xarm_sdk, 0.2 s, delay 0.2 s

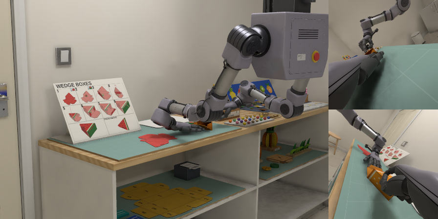R 535 -118 837, 15 37 -92, 33 86 40, 0, tips 33 78 95, 27 112 121, 5 40 64, -11 37 59, -27 36 54. L 516 97 765, 0 -37 -93, 0 93 -37, 29, tips 56 -104 74, 30 -143 97, 5 -152 102, -20 -144 98, -44 -122 85. Base. Camera -1155 1464 1297, 80 -58 -17, -59 -81 0
right.set_servo_cartesian([535.3, -117.7, 836.5, 156.7, 0.3, 158.9])
right.set_gripper_position(0)
right.move_thumb(33.0, 77.9, 94.8)
right.move_index(26.6, 112.0, 121.0)
right.move_middle(5.0, 40.5, 64.2)
right.move_ring(-11.2, 37.0, 59.0)
right.move_little(-26.8, 36.0, 54.5)
left.set_servo_cartesian([516.4, 97.4, 765.0, -158.2, -0.1, 179.9])
left.set_gripper_position(255)
left.move_thumb(55.8, -103.7, 74.4)
left.move_index(30.3, -142.8, 96.8)
left.move_middle(5.0, -152.3, 102.3)
left.move_ring(-20.0, -144.2, 98.1)
left.move_little(-44.2, -121.8, 85.3)
base.move(0.0, 0.0, 0.0)

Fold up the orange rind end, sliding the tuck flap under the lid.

right.set_servo_cartesian([533.7, -118.2, 831.6, 158.0, 0.2, 158.8])
right.move_thumb(33.0, 77.6, 94.9)
right.move_index(25.6, 101.8, 124.0)
right.move_middle(5.0, 40.3, 64.8)
right.move_ring(-11.0, 37.1, 58.9)
right.move_little(-26.7, 35.8, 54.6)
left.set_servo_cartesian([520.2, 84.5, 778.2, -158.1, -0.1, 179.9])
left.move_thumb(55.7, -103.7, 74.3)
left.move_index(29.8, -143.1, 97.5)
left.move_middle(5.0, -153.4, 102.1)
left.move_ring(-19.8, -145.1, 96.5)
left.move_little(-44.4, -121.7, 85.4)
base.move(0.0, -0.1, 0.0)
